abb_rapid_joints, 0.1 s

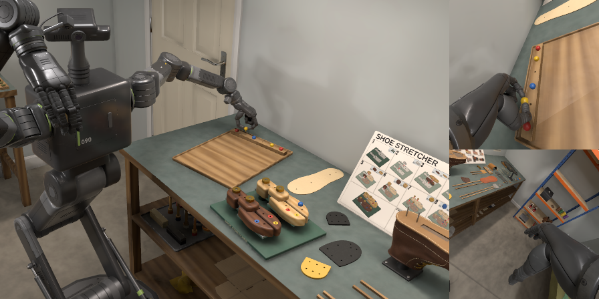R joints 128 48 -64 82 -94 115 -147, 420 -304 579, 0 0 -100, 100 0 0, 96, tips 15 -12 123, 21 106 124, 4 106 125, -13 107 122, -28 104 102. L joints 95 126 -118 61 132 -37 -50, 31 813 50, 0 0 -100, -81 -58 0, 5, tips 18 -32 107, 18 -60 109, 7 -44 67, -10 -41 59, -21 -40 53. Torso joints 302. Base. Camera 1284 -775 1022, -58 67 -47, 73 68 6
T_ROB_R: MoveAbsJ [128.2,47.9,-63.8,82.1,-94.3,115.3,-147.0], vmax, fine, tool0;
T_ROB_R: g_MoveTo 96.0;
T_ROB_R: Set_thumb [15.0,-12.0,123.1];
T_ROB_R: Set_index [21.1,105.7,124.2];
T_ROB_R: Set_middle [4.0,106.3,125.3];
T_ROB_R: Set_ring [-12.5,106.7,121.6];
T_ROB_R: Set_little [-28.1,104.4,102.2];
T_ROB_L: MoveAbsJ [94.7,125.6,-118.4,61.5,131.9,-37.4,-50.2], vmax, fine, tool0;
T_ROB_L: g_MoveTo 5.2;
T_ROB_L: Set_thumb [17.8,-31.8,106.7];
T_ROB_L: Set_index [18.5,-59.9,108.6];
T_ROB_L: Set_middle [6.8,-44.1,66.6];
T_ROB_L: Set_ring [-9.9,-40.6,59.3];
T_ROB_L: Set_little [-21.3,-40.4,53.4];
Set_torso [302.3];
Set_base [0.0,0.0,0.0];

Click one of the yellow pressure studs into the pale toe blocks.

T_ROB_R: MoveAbsJ [128.2,47.9,-63.8,81.9,-94.3,115.3,-147.1], vmax, fine, tool0;
T_ROB_L: MoveAbsJ [84.0,127.3,-108.3,70.2,130.3,-38.4,-44.7], vmax, fine, tool0;
T_ROB_L: g_MoveTo 1.3;
T_ROB_L: Set_thumb [17.7,-34.3,105.2];
T_ROB_L: Set_index [19.1,-55.7,106.8];
T_ROB_L: Set_middle [6.8,-44.0,66.4];
T_ROB_L: Set_ring [-10.0,-41.2,58.9];
T_ROB_L: Set_little [-20.8,-40.9,53.5];
Set_base [0.1,0.0,0.0];
